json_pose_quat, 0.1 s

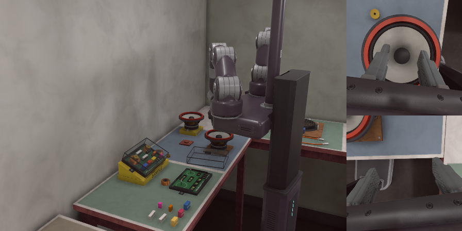R 184 -368 166, 34 11 -93, 32 -95 0, 94. L 303 -203 137, 3 -38 -93, -100 -7 -1, 50. Base. Camera -565 1387 828, 57 -75 -32, -80 -60 -2
{"right": {"position": [0.184, -0.368, 0.166], "rotation": [0.028, -0.970, -0.158, -0.181], "gripper": 0.094}, "left": {"position": [0.303, -0.203, 0.137], "rotation": [0.129, 0.717, -0.669, 0.143], "gripper": 0.050}, "base": [0.000, 0.000, 0.000]}

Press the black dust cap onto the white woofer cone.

{"left": {"position": [0.303, -0.202, 0.137]}}
